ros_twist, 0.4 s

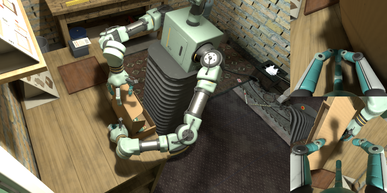R 486 121 1067, 0 21 -98, 100 0 0, 80, tips 0 -48 147, 42 24 147, -42 24 146. L 536 133 829, -10 -82 -56, -97 -3 23, 0, tips 0 6 146, 6 -5 147, -7 -5 147. Base. Camera 732 675 1860, -35 -50 -79, -87 49 7

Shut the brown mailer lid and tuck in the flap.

right_twist: {linear: {x: -0.162, y: 0.011, z: -0.134}, angular: {x: -0.20, y: -0.07, z: 0.10}}
right_gripper: {position: 0.080}
right_thumb: {thumb_x: 0.000, thumb_y: 0.000, thumb_z: 0.000}
right_index: {index_x: 0.000, index_y: 0.000, index_z: 0.000}
right_middle: {middle_x: 0.000, middle_y: 0.000, middle_z: 0.000}
left_twist: {linear: {x: 0.000, y: 0.000, z: 0.000}, angular: {x: 0.00, y: 0.00, z: 0.00}}
left_gripper: {position: 0.000}
left_thumb: {thumb_x: 0.000, thumb_y: 0.000, thumb_z: 0.000}
left_index: {index_x: 0.000, index_y: 0.000, index_z: 0.000}
left_middle: {middle_x: 0.000, middle_y: 0.000, middle_z: 0.000}
cmd_vel: {linear: {x: 0.000, y: 0.000}, angular: {z: 0.000}}
